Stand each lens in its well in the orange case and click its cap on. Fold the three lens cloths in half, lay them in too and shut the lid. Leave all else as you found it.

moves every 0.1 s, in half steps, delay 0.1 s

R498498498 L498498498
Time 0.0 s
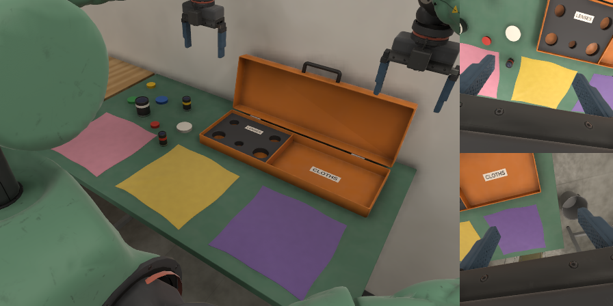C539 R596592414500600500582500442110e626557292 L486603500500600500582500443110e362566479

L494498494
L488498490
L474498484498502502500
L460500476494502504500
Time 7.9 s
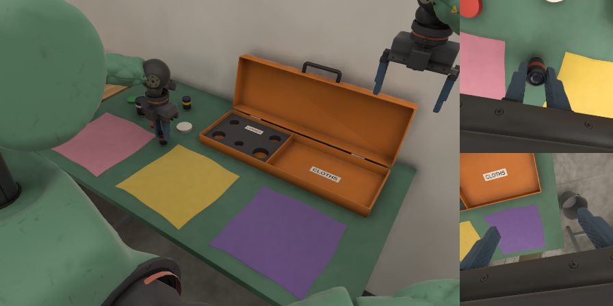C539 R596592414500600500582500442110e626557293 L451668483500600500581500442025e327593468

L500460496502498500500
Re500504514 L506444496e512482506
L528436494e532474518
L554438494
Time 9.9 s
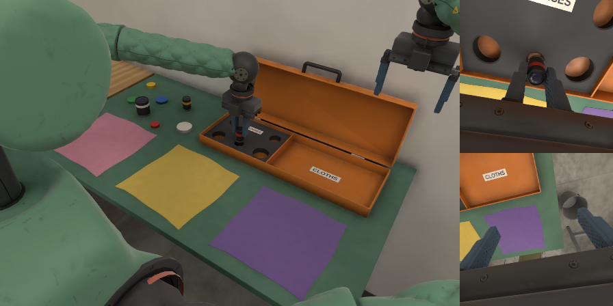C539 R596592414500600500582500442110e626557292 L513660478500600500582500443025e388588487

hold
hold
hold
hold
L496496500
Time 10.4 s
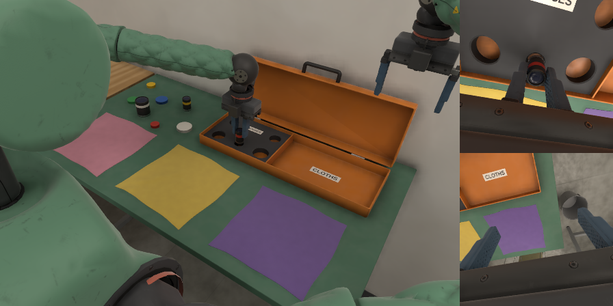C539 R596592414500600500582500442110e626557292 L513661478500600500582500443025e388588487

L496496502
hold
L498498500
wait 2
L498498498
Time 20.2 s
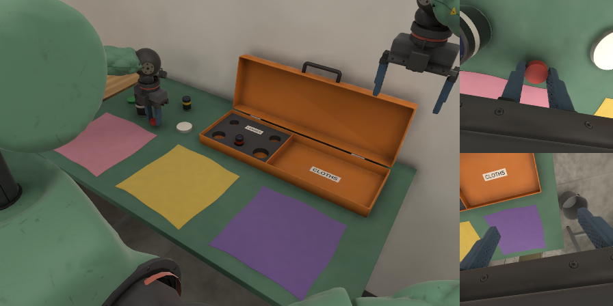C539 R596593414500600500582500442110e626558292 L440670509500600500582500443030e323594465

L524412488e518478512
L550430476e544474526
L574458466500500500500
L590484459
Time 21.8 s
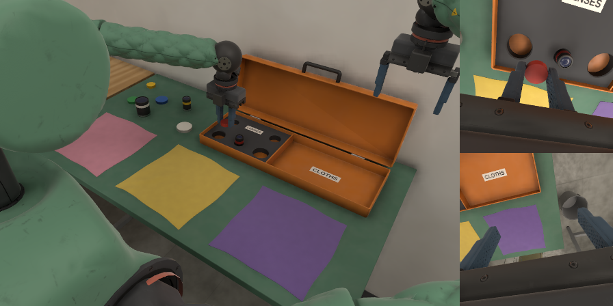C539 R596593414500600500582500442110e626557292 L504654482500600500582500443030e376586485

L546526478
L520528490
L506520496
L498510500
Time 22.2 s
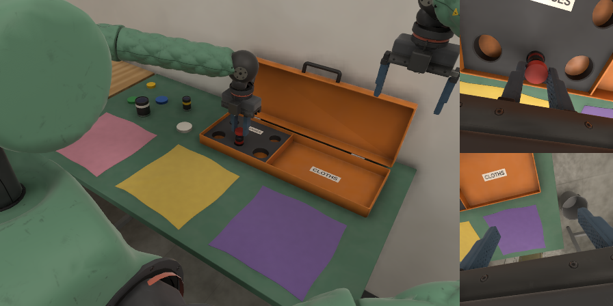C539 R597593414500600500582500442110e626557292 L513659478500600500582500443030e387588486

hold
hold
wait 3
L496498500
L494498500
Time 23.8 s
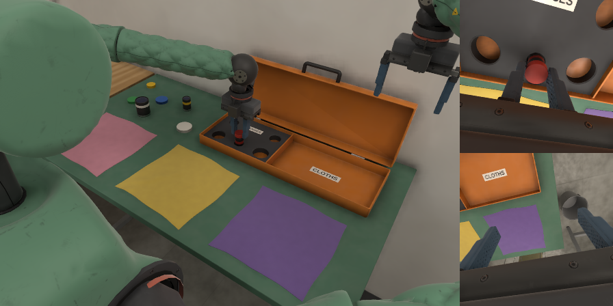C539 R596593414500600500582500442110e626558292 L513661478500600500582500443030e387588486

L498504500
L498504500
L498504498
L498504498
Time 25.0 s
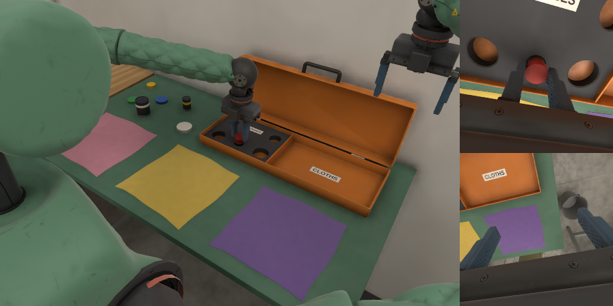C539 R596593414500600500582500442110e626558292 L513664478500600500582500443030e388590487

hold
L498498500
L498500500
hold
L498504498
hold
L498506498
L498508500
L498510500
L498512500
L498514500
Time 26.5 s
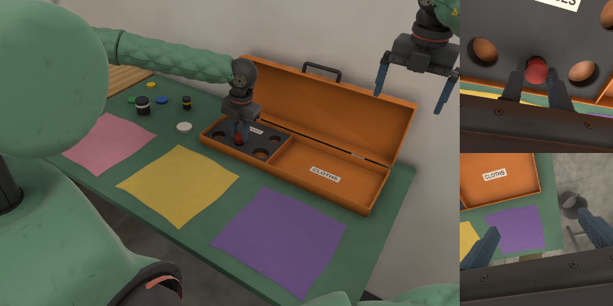C539 R596593414500600500582500442110e626558293 L513664478500600501582500443031e388590487

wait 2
L498510498
L498506498
L498502498
L498496498
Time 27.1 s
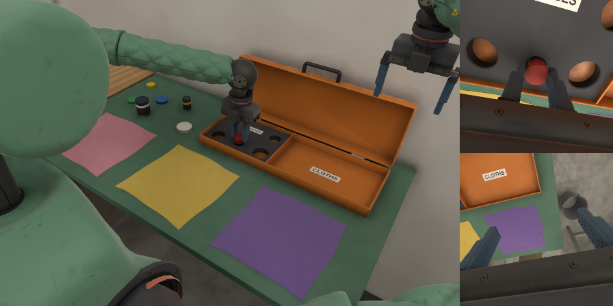C539 R596593414500600500582500442110e626558293 L513665478500600501582500443030e388591487

L498492498
L498488498
L498488498500500500500
hold
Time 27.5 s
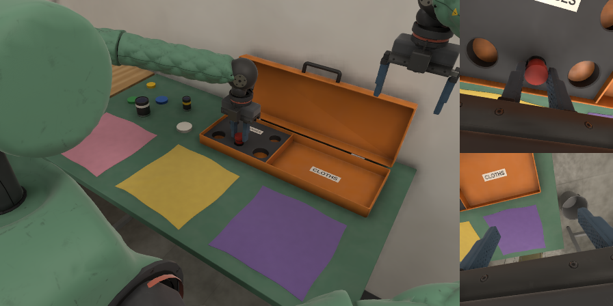C539 R596593414500600500582500442110e626558292 L513664478500600500582500443030e388590487

hold
hold
L498500500
L498502500
L498504500
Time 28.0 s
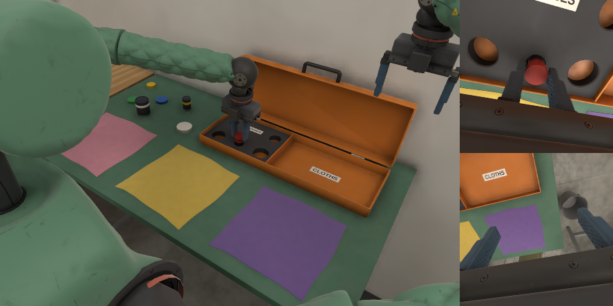C539 R596593414500600500582500442110e626558292 L513663478500600500582500443030e388590487

L498504500500500500520
hold
hold
hold
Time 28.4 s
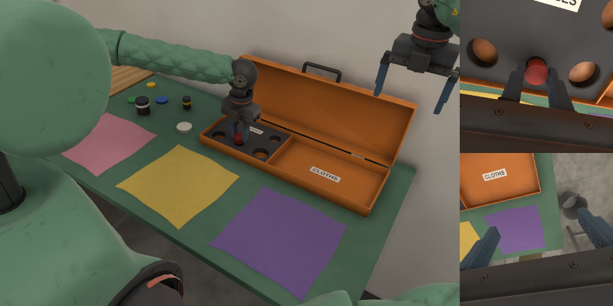C539 R596593414500600500582500442110e626558292 L513665478500600500582500443038e388591487

hold
hold
L498490498
L498480498
L496462498
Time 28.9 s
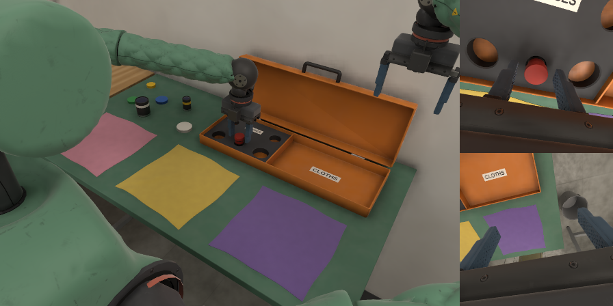C539 R596593414500600500582500442110e626558292 L513664478500600500582500443050e388591487

L492450502498500500503e502478498
L474442514e482476498
L454446526500502500505
L434462538
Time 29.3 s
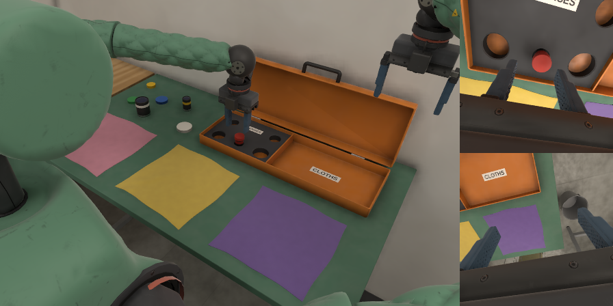C539 R597593414500600500582500442110e626559292 L510654480500600499582500443056e385586486

L420488545500500500500
L414494551e430510488
L416496549500500500504e432508486
L418496549e432504484
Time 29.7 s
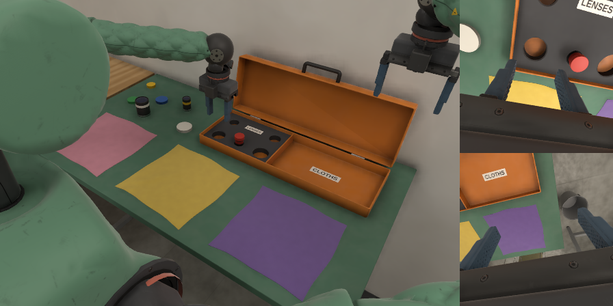C539 R596593414500600500582500442110e626558292 L494651489500600500582500442060e370586484

L416496549
L418496549
L416498549500500500504
L416498549e444508480
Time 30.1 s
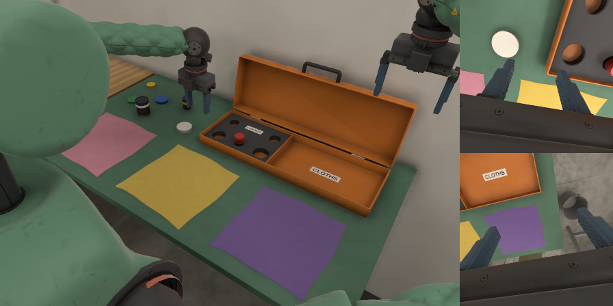C539 R596593414500600500582500442110e626558292 L477651499500600500582500442064e354586480

L416498549e444504478
L418496549
L416496549500500502504
L420494547
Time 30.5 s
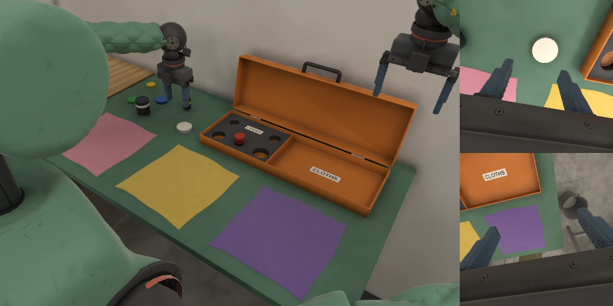C539 R596593414500600500582500442110e626558293 L460651509501600499582499442068e340588474

L420496547
L418496547e458506478
L418496547502500500504e462498478
L420496547
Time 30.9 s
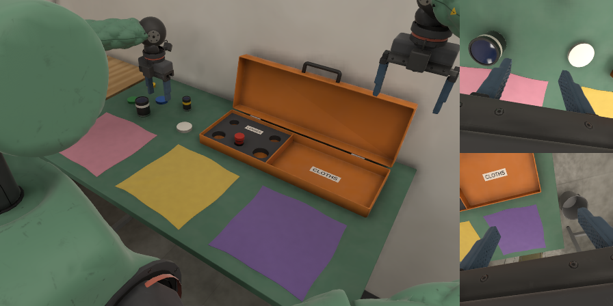C539 R596593414500600500582500442110e626558293 L443651519500600499581499442072e329590468

L422504544
L436526536
L454554526
L476564512
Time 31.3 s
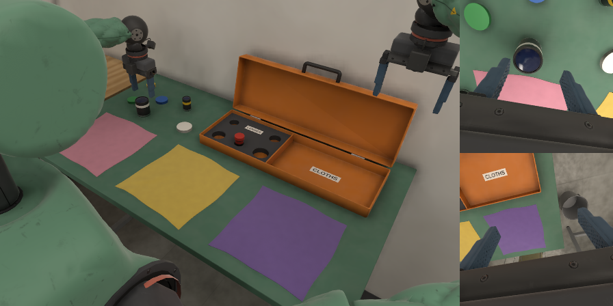C539 R596593414500600500582500442110e626558293 L429655528500600500581500442071e320591463

L492558504
L500538498
L502522496
hold
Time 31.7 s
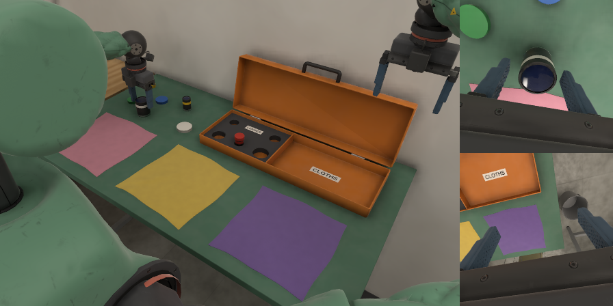C539 R596593414500600500582500442110e626558292 L427665529500600500581500442071e320594463

L500500496
hold
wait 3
L502496498
L504496496
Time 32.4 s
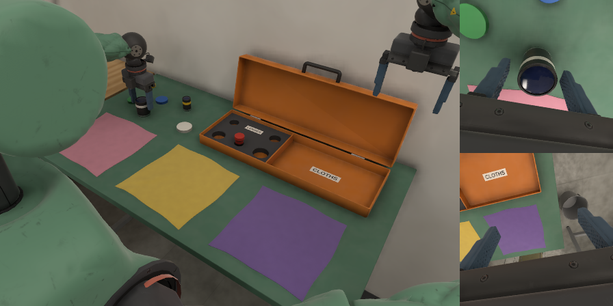C539 R596593414500600500582500442110e626558293 L427666529500600500581500442071e320594463

hold
hold
hold
L500496498500500500495
hold
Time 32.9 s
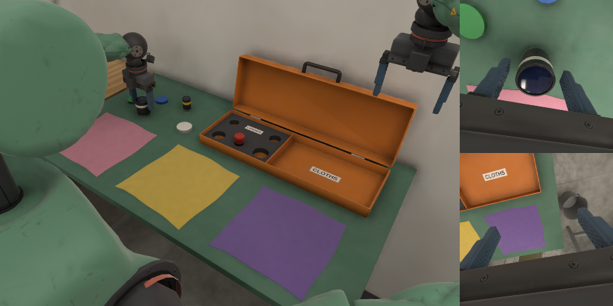C539 R596593414500600500582500442110e626558293 L427666529500600500581500442071e320595463

hold
L500496498500500500495
hold
L500496498500500500495
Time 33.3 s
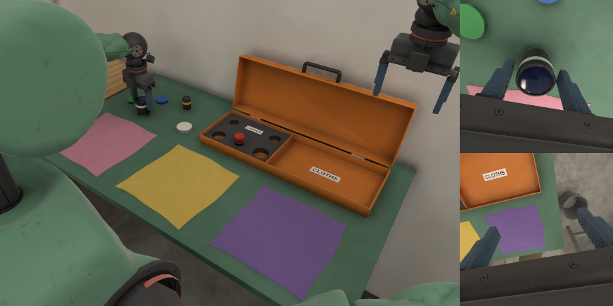C539 R596593414500600500582500442110e626558293 L427666529500600500581500442061e320595463

hold
L500496496500500500495
hold
L500496498500500500495
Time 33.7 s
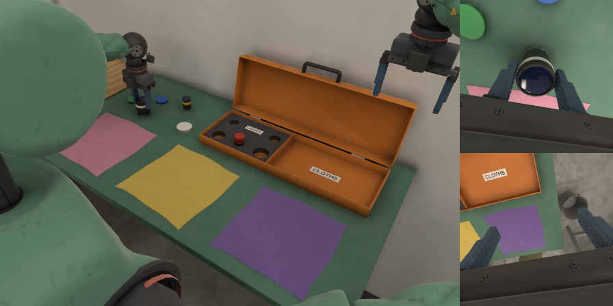C539 R596593414500600500582500442110e626558293 L427666529500600500581500442051e320595463

hold
L502496498500500500495
hold
hold
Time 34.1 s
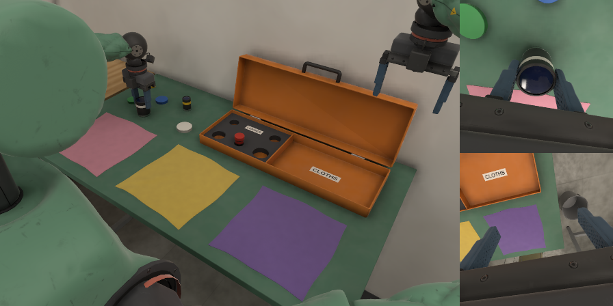C539 R596593414500600500582500442110e626558293 L427666529500600499582500442048e320595463

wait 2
L500488498
L500476498e510490506
L500456498502498500500
L502440496
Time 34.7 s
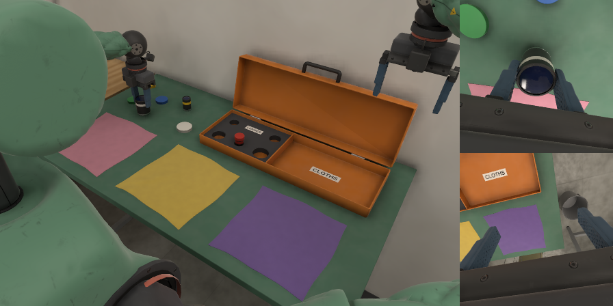C539 R596593414500600500582500442110e626558292 L427664529500600499582499442047e320594463

L512424488
L528418480
L554440466
L574472452e550488532
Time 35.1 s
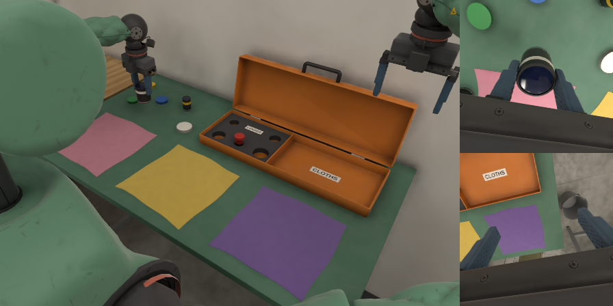C539 R596593414500600500582500442110e626558292 L431650527500600500582500443047e320591463

L586490445e560488536
L588494443e562488536
L588496443e564494536
L588492443e566496536
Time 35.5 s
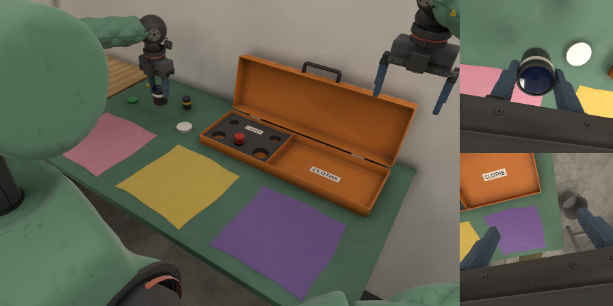C539 R596593414500600500582500442110e626559293 L448649516500600500582500443047e329588468

L586496441e572498536
L586496443e574492534
L588496443
L588494443
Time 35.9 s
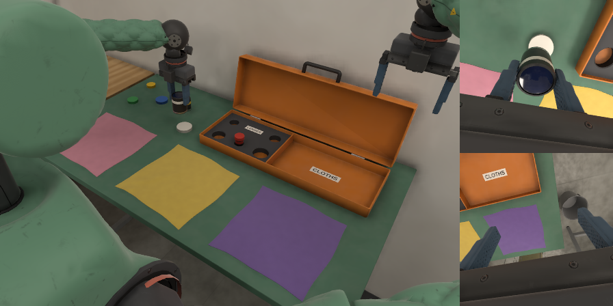C539 R596593414500600500582500442110e626558293 L466648505500600500582500443047e341587475

L588496441
L584496445e584492527
L588496443
L586494445
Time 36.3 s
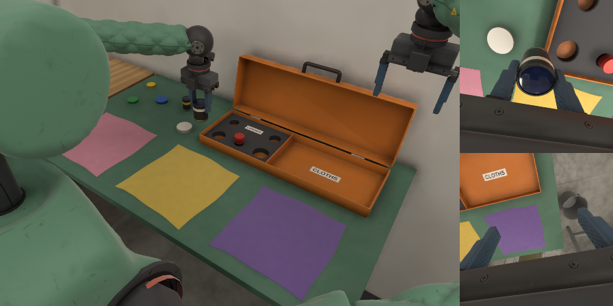C539 R596593414500600500582500442110e626558293 L484648494500600500582500443047e356585480

L586496443
L586496443e596500519
L586496445e596496515
L588496443e604494511
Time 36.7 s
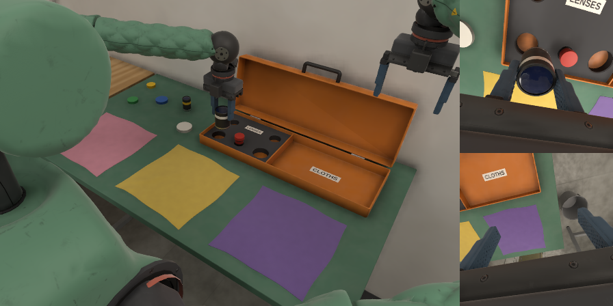C539 R596593414500600500582500442110e626558292 L502648483500600500582500443047e373584484

L586498443
L586496445
L584502445
L574514452e594508499
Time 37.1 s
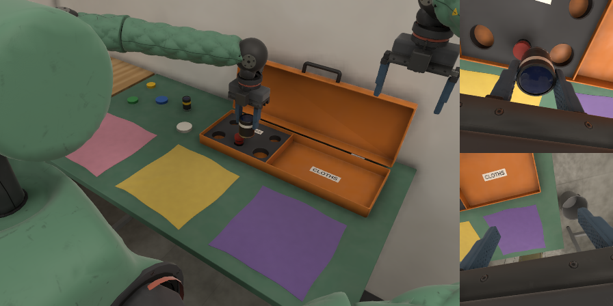C539 R596593414500600500582500442110e626559292 L520649473500600500582500443047e392583486

L550532466
L524544484
L504540496
L498524500
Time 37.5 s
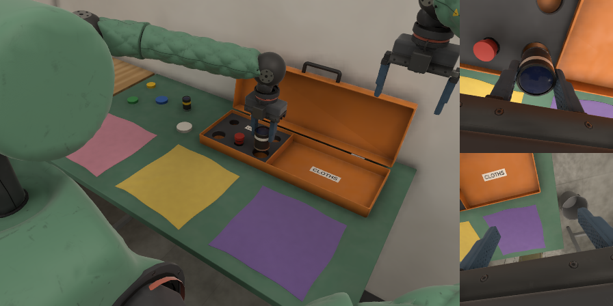C539 R597593414500600500582500442110e626558293 L529656467500600500582500443047e405585486

hold
L498500498
L498496498
hold
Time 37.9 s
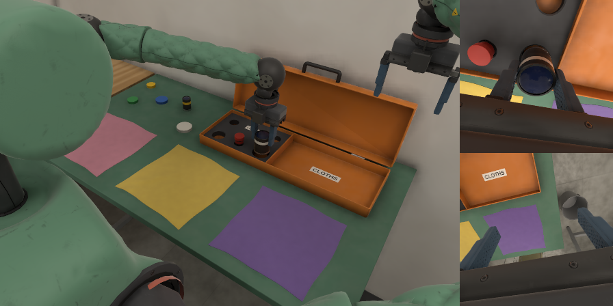C539 R596593414500600500582500442110e626558292 L530659467500600500582500443047e406587486

hold
hold
L494496500
L492496502
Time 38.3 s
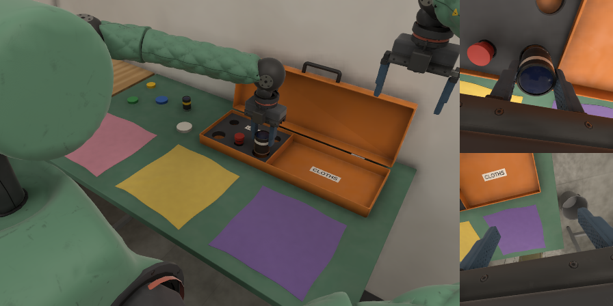C539 R596593414500600500582500442110e626558292 L530659467500600500582500443047e406587486

hold
hold
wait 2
L498498498
L498500496
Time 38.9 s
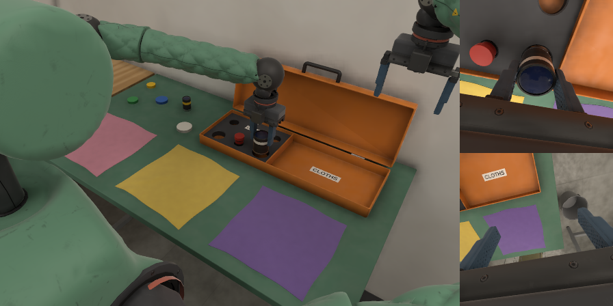C539 R597593414500600500582500442110e626558292 L529659467500600500582500443047e405587486

L498502496
L498502498
L498504498
L498506498
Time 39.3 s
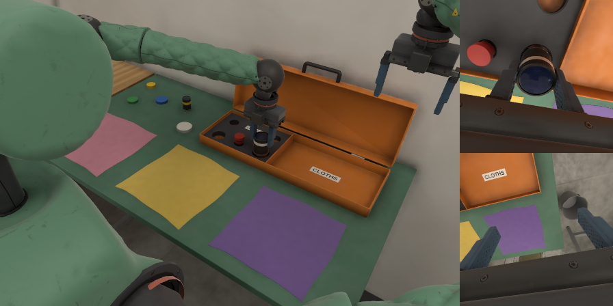C539 R596593414500600500582500442110e626558292 L529660466500600500582500443047e405588487

L498506498
L498504500
L498506500
L498506500
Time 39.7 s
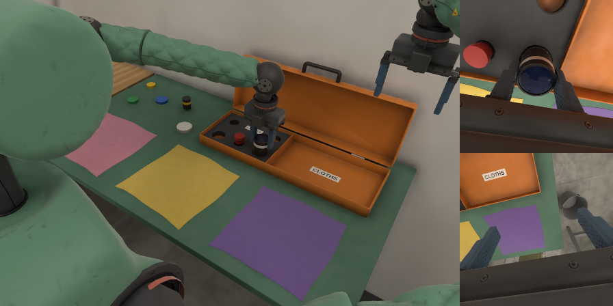C539 R596593414500600500582500442110e626558292 L529662466500600500582500443047e405589487

L498506500
L496506500
L496506500
L496504498
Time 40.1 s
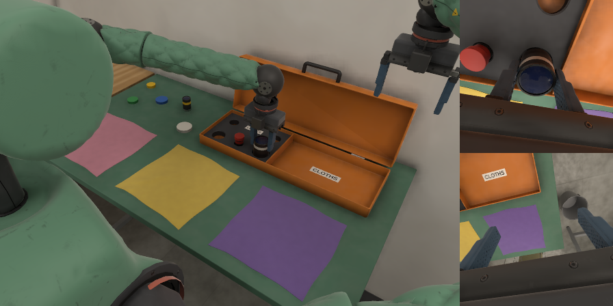C539 R596593414500600500582500442110e626558292 L529664466500600500582500443047e405590487

L498504498
L498502498
L498502500
L498500500
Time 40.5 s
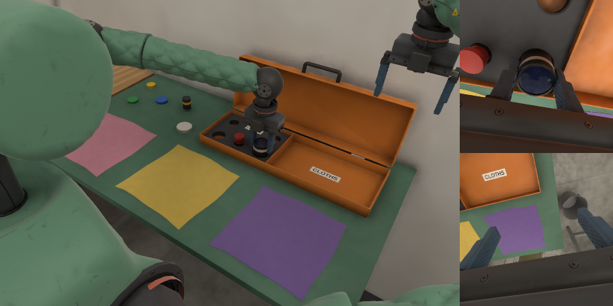C539 R596593414500600500582500442110e626558292 L529665466500600500582500443047e405591487

hold
hold
L498496500
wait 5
L498498500500500498519
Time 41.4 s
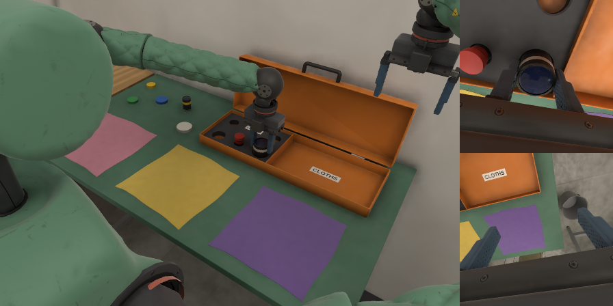C539 R596593414500600500582500442110e626558292 L529665466500600500582500443047e406591487

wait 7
L498496498
hold
hold
hold
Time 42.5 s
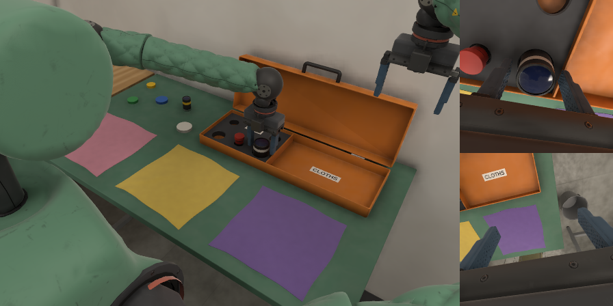C539 R596593414500600500582500442110e626558292 L529665466501600500582500443066e405591487

L498490498
L498480498
L498464500
L494448502500500502500
L476440512
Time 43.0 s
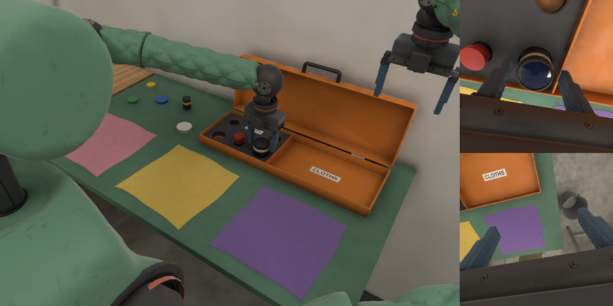C539 R596593414500600500582500442110e626558292 L529662466501600500582500443066e405590487

L456442526
L434462540e442488500
L422484546e430498500
L416498551e424508498
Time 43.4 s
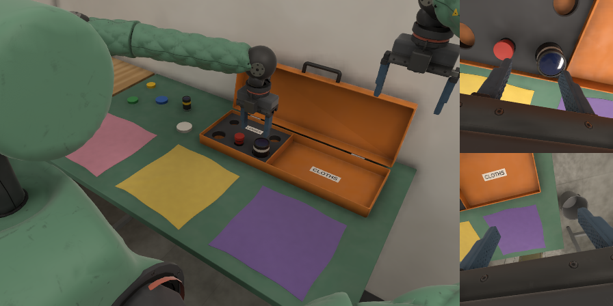C539 R596593414500600500582500442110e626558293 L522652471500600500582500443066e397585487

L418500553500500500503e424510496
L418502551e428508492
L418496551
L416498551
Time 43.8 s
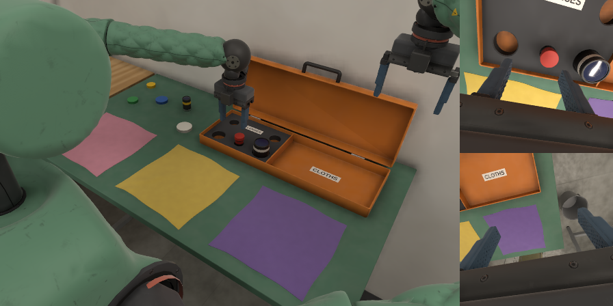C539 R596593414500600500582500442110e626558292 L506652481500600500582500443070e379585485

L416498553
L416500551e432508486
L416500551e434506484
L418498551e442508484
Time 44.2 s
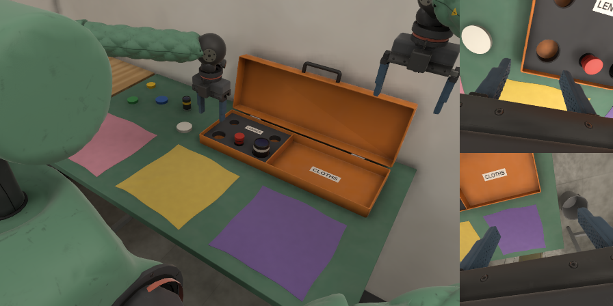C539 R596593414500600500582500442110e626559292 L489652492500600500582500443069e362587482

L420504549e442510482
L424516546
L434536540
L456560526
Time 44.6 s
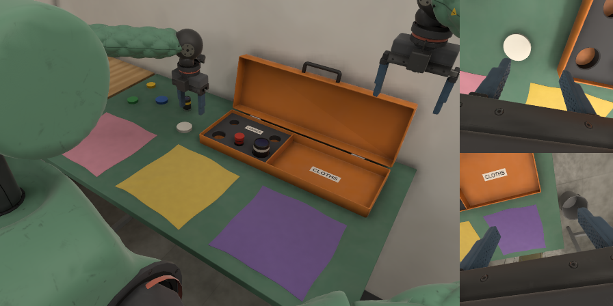C539 R596593414500600500582500442110e626559293 L472654502500600500582500443069e348589478

L478576514
L494576502
L498560500e520522508
L500538498e514510506
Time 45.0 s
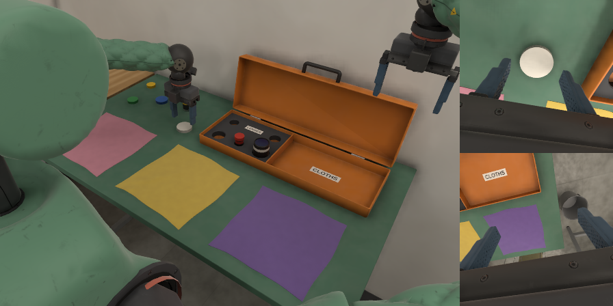C539 R596593414500600500582500442110e626559293 L466668506500600500582500443069e344595476

L500522496
hold
L500500498
hold
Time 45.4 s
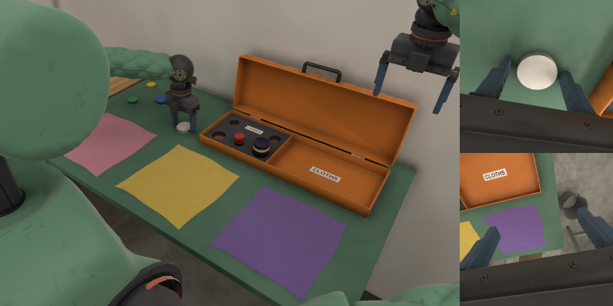C539 R596593414500600500582500442110e626559293 L466675506500600500582500443069e345596477

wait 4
L502496496
hold
hold
hold
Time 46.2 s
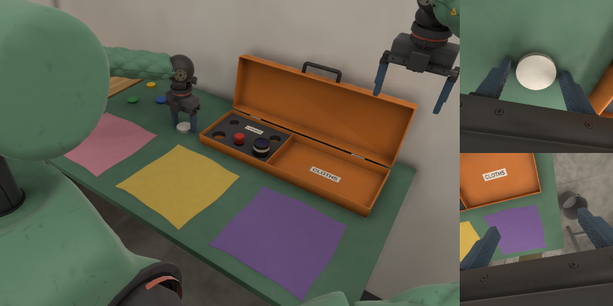C539 R596593414500600500582500442110e626559293 L466675506500600500582500443069e345596477

L500496498500500500492
L500498500
L500498500500500500492
L500498498500500500492
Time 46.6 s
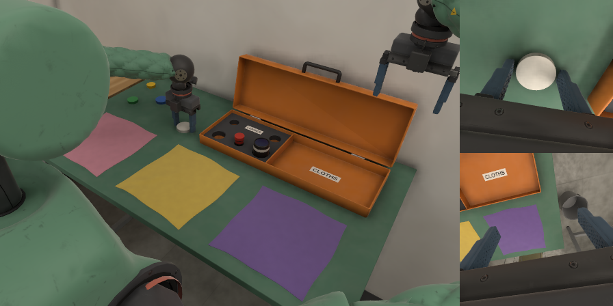C539 R596593414500600500582500442110e626559293 L466675506500600500582500443061e345596477

hold
L500496498500500500492
hold
hold
